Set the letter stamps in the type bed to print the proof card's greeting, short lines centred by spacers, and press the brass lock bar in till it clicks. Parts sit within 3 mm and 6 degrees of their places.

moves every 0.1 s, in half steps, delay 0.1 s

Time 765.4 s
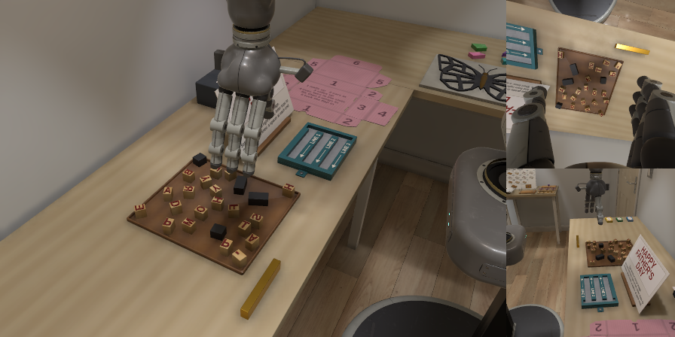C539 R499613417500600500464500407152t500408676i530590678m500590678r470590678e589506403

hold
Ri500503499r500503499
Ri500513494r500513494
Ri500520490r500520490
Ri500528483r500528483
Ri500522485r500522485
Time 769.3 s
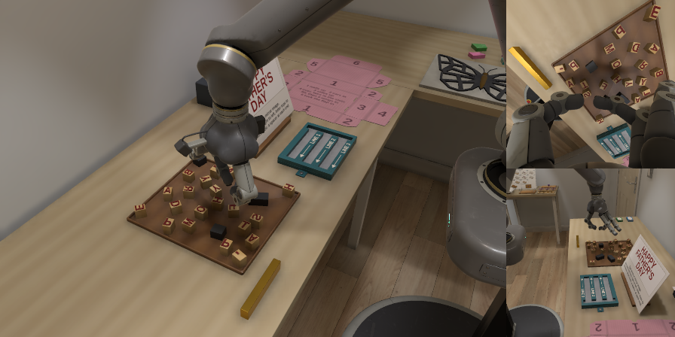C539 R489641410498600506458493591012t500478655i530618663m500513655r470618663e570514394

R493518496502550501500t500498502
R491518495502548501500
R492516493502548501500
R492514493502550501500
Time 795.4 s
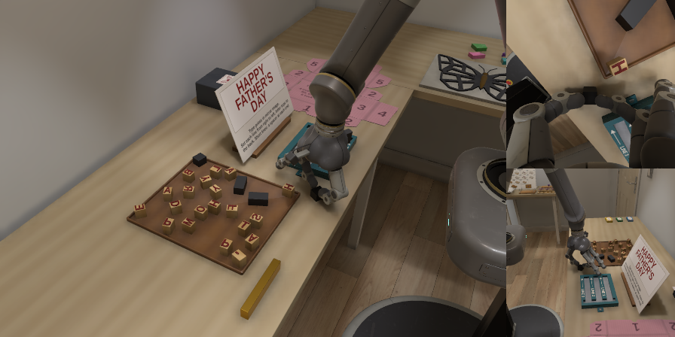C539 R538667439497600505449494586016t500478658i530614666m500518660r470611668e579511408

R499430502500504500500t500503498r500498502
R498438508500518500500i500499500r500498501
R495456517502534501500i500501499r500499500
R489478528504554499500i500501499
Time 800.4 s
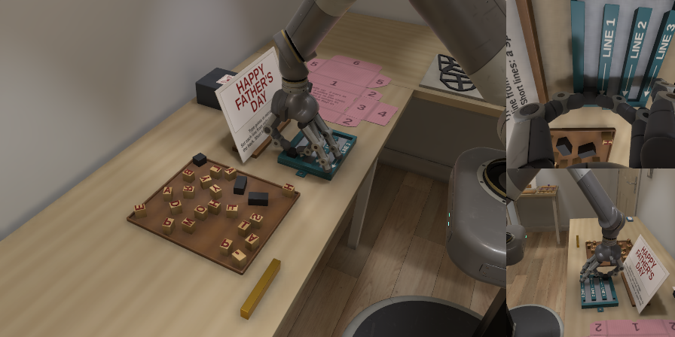C539 R526665475505600497587494451016t500478658i530609669m500518661r470604671e551530409

R500498500t500497500m500503500
R500488500i500501499m500505500r500501499
R501472498i500507495m500503500r500509495
R504450495500494500500i500511492r500512492
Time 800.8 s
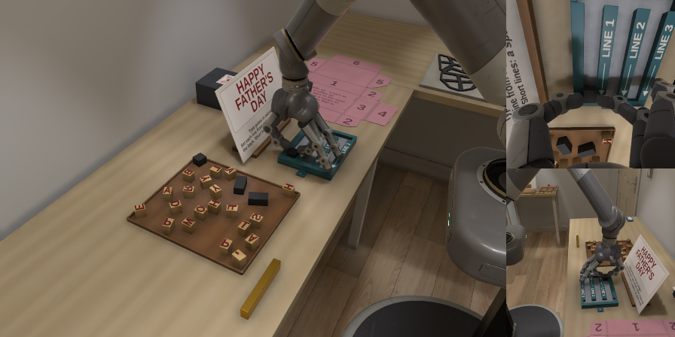C539 R526663475505600497587494451022t500476658i530609669m500522661r470605671e553528408

R509432486500484500500i500512491m500500499r500512492
R519418466500462500500i500509493r500511492
R527410448500440500500i500505495r500508494
R529412436501424498500i500503497r500506495
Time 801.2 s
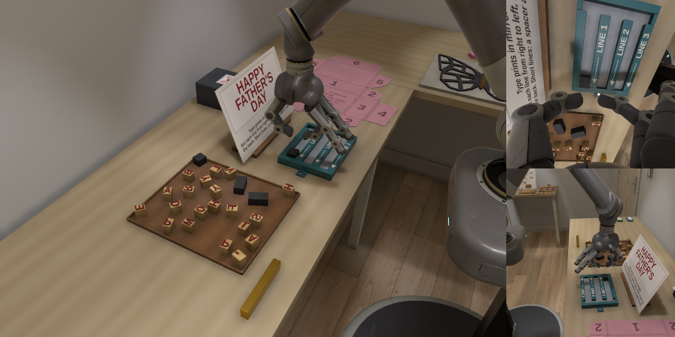C539 R529647470505600498595495470023t500476658i530623659m500522660r470620661e568516402

R528420433501414498500i500502498
R519434435499408497500i500503497
R509450438499406497500
R497472444499406497500i500505496
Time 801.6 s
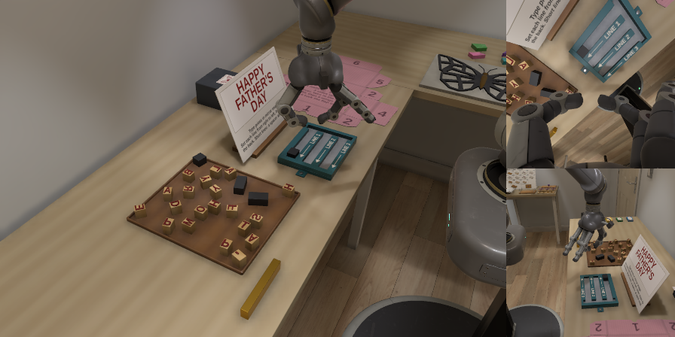C539 R534632457505600502596495527023t500475658i530621660m500522660r470624657e588506399

R487490450499406497500
R474498456501406498500i500504496
R465500464500406500500i500501499
R455500469498406499500
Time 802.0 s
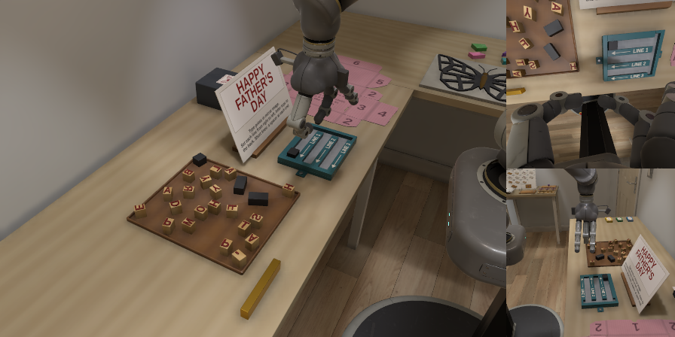C539 R530628445503600506545493589023t500475658i530625657m500522660r470624657e598504398

R443500476498406499500
R430506482500406500500
R421514490499408502500
R411530497499416502500
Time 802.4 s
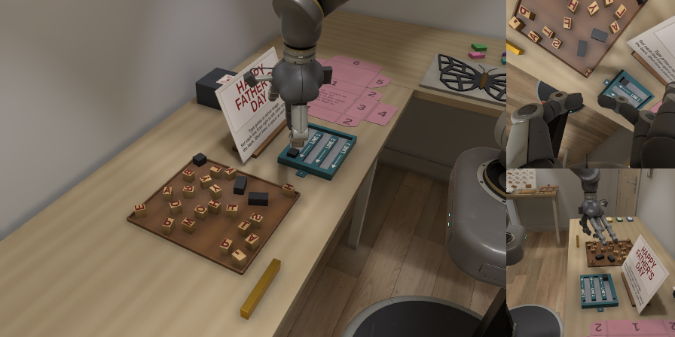C539 R519629440500600506483494598023t500475658i530625657m500522660r470624657e592505397

R399544501499430502500
R389556507499452502500
R387564512499476502500
R405564514499492502500
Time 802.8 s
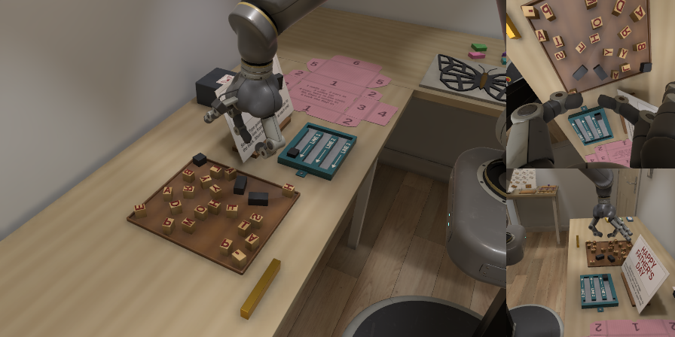C539 R494640440497600505434495575023t500475658i530625657m500522660r470624657e566517400

R431560512
R462544507
R486528504
R497514501
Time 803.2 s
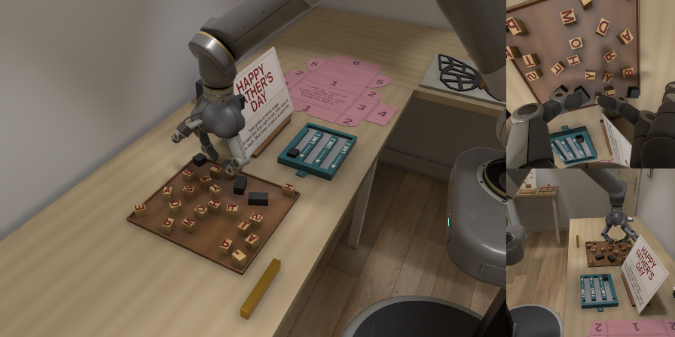C539 R481651442497600504432495573023t500475658i530625657m500522660r470624657e555526402

hold
hold
hold
hold
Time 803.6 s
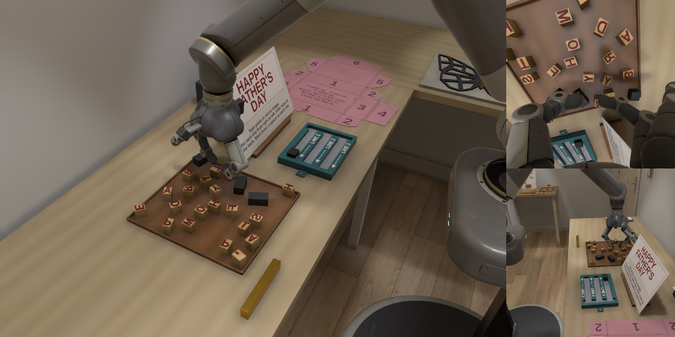C539 R481652442496600504433494574023t500475658i530625657m500522660r470624657e555526402

R497510497
R494522494
R488536490
R487546488
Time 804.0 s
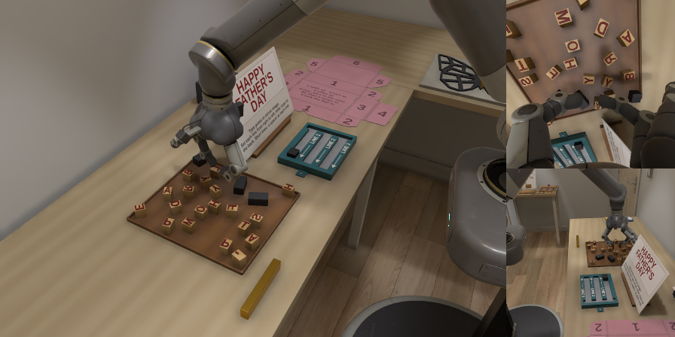C539 R480656441496600505433494574023t500475658i530625657m500522660r470624657e552528402

R493546489
R497540495
R497526497
R499514497t500504500m500496500
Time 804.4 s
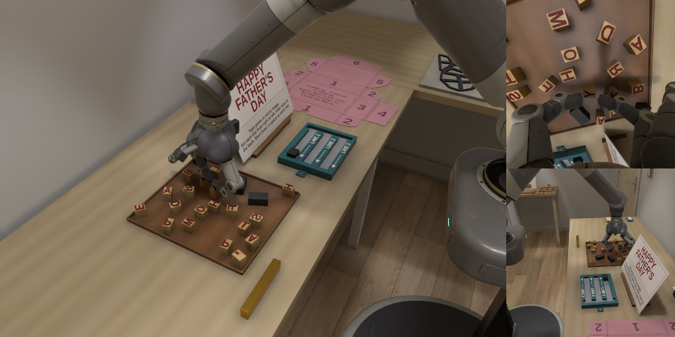C539 R478665439496600504433494574023t500475658i530625657m500522660r470624657e548532402

R500504500t500505500m500495500
Rm500495500
Rt500504500m500495500
Rt500500499i500498501m500498499r500499501
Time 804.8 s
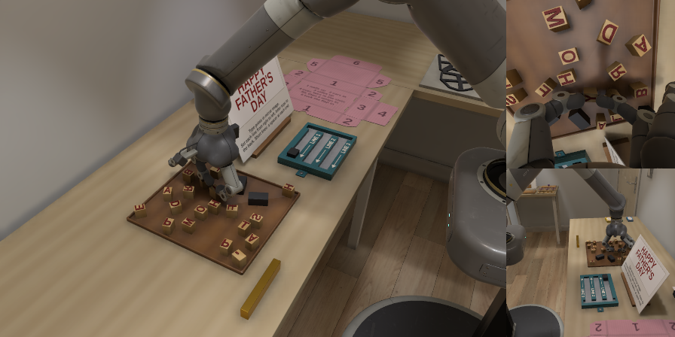C539 R478666439496600504433494574017t500479658i530625657m500519660r470624657e548532403

Rt500501499i500494505m500496498r500493506
Ri500493506
Rt500503499i500492506m500495498r500492506
Ri500492506r500492506
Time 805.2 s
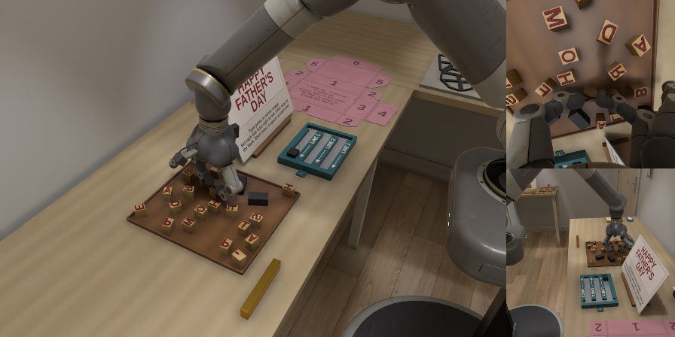C539 R478666439496600504433494574017t500478658i530619662m500518660r470619662e548532403

R502498501i500492506r500492506
R502480501i500493505r500492505
R500458500i500493505r500494504
R500432500
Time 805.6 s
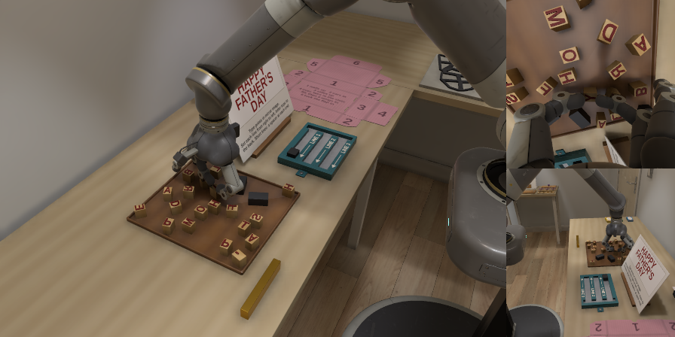C539 R478664439496600504433494574016t500478658i530611668m500518660r470610668e549531402

R506418500r500497502
R528424498
R554440496500502500500
R582466494500506500500
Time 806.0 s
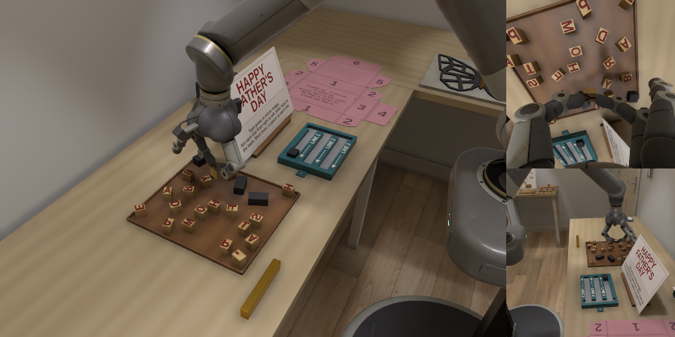C539 R482647439495600505433493574016t500478658i530606671m500518660r470606671e561520400

R604488495501514498500
R612500498502536501500
R608500503504558501500
R598500508504574499500
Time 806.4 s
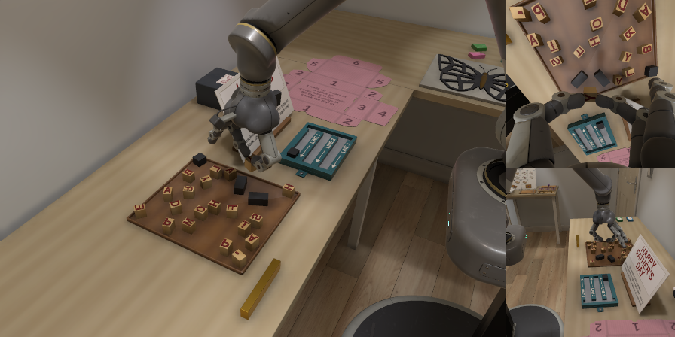C539 R502644438495600506444492583016t500478658i530606671m500518660r470605671e573513398

R588502513504584499500
R577502520504588499500
R567500526505590497500
R555500532506588495500
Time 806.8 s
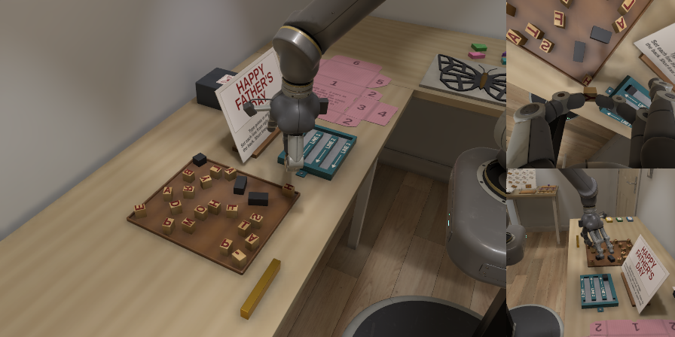C539 R524644442500599511510489599016t500478658i530606671m500518660r470605671e584508394

R545500537508590496500e477510480
R536500545506590495500e460516479
R526500550504588495500e447524487
R515500557504588493500e434534496
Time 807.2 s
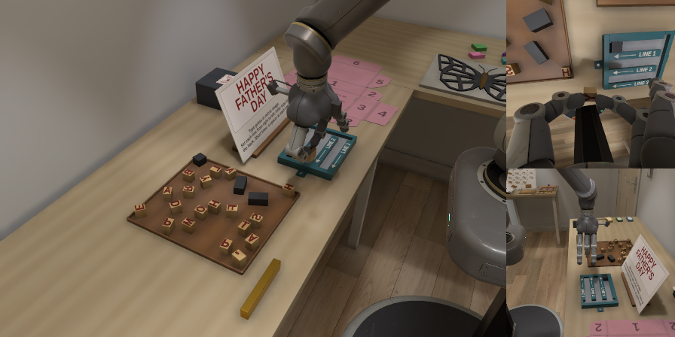C539 R533644449509599511565485575016t500478658i530606671m500518660r470605671e580509391

R507502563504588493500
R497508568502586492500
R489518574502586494500
R480530577500584494500
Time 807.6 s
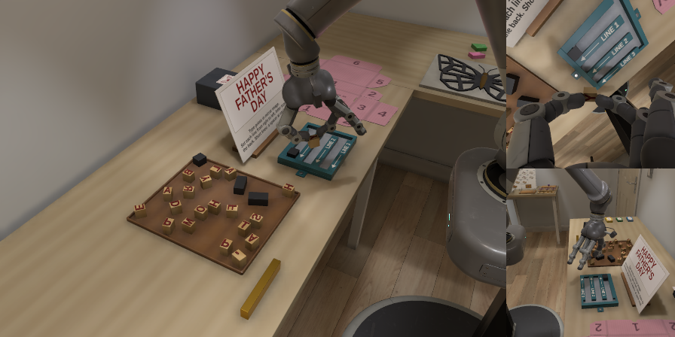C539 R535645462520598503596480517016t500478658i530606671m500518660r470605671e563519392

R476536576499578496500
R476540564499562497500
R482540545500542500500
R489530522500522500500
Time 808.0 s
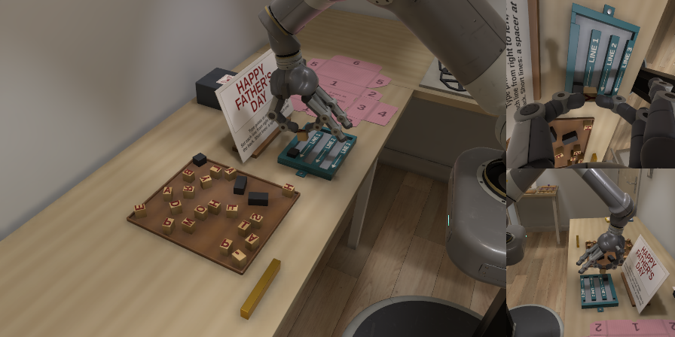C539 R530652478523597490589475461016t500478658i530606671m500518660r470605671e545536405

R496520507
hold
hold
hold
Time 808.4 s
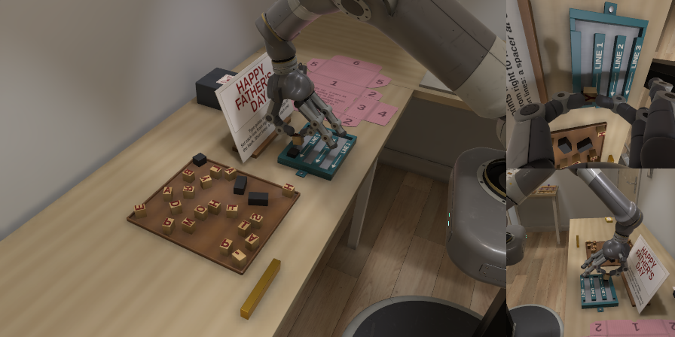C539 R529657481522597488584475452016t500478658i530606671m500518660r470605671e541541408

hold
R500500500
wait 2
R498508499
R498516499
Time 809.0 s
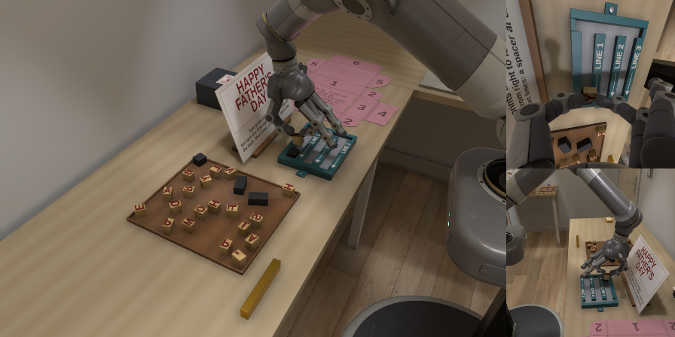C539 R529657481522597488584475453016t500478658i530606671m500518660r470605671e541541408

R498518499
R500514500
R500510500
R500508500
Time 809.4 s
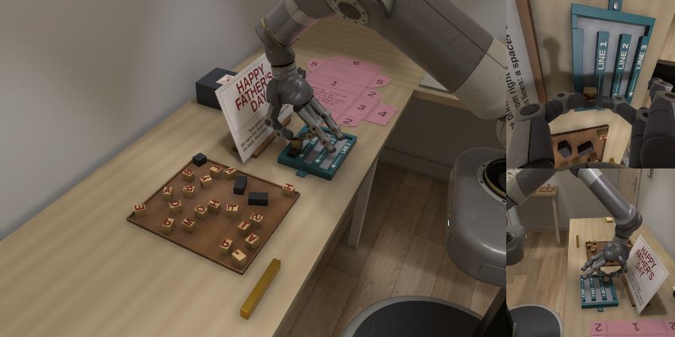C539 R528661481522597488585475453016t500478658i530606671m500518660r470605671e540543409

R499506502501502503500
R497502501
R500500500505500506500
R503500499507500511500
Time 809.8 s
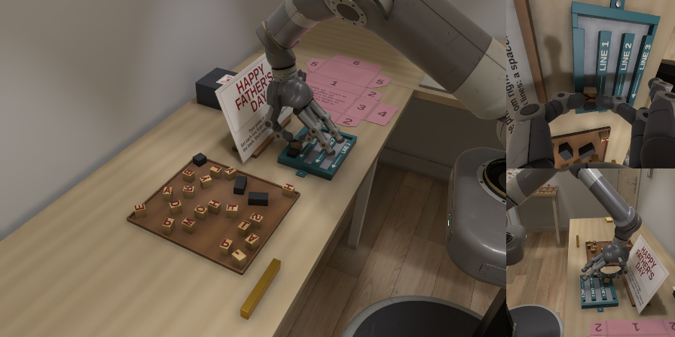C539 R528662481520597489584477452016t500478658i530606671m500518660r470605671e540543408

R503502497507500513500
R503504497507500513500
R503506497507500513500
R504506495507500511500
